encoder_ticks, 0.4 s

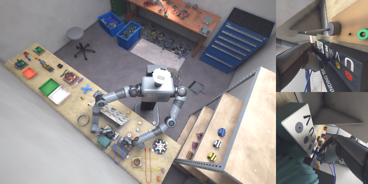R joints 54 86 -121 73 14 76 -43, 433 -422 84, 65 53 -55, -64 76 -2, 0, tips 24 40 123, 25 63 123, 6 40 65, -13 37 60. L joints 66 -3 -73 50 120 -37 -138, 506 -317 85, 44 -68 -58, 86 52 4, 0, tips 25 -41 123, 25 -64 125, 6 -40 65, -13 -37 59. Torso joints 731. Base. Camera 590 -193 1517, -43 2 -90, -1 100 2
2658,3023,671,2884,2203,2911,1564,0,24,40,123,25,63,123,6,40,65,-13,37,60,2794,2011,1212,2622,3416,1631,474,0,25,-41,123,25,-64,125,6,-40,65,-13,-37,59,731,0,0,2048

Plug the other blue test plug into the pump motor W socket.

2638,2994,674,2852,2218,2917,1553,0,27,58,116,24,46,117,6,41,65,-13,37,59,2794,2004,1217,2609,3416,1626,468,0,27,-61,115,24,-47,119,6,-39,65,-13,-37,60,731,0,0,2048
